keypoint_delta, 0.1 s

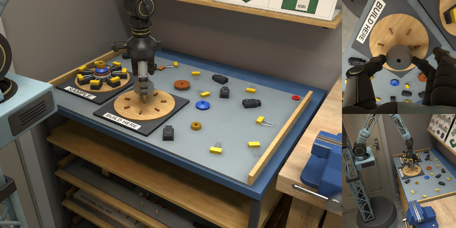R -100 605 1154, 0 100 0, -8 0 100, 65, tips 0 -46 176, 30 94 176, 0 42 178, -30 95 176. Camera 718, 0 54 84, 100 0 0

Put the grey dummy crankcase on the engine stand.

R500507500499500515501500485t500516497i500501500m500477495r500500500
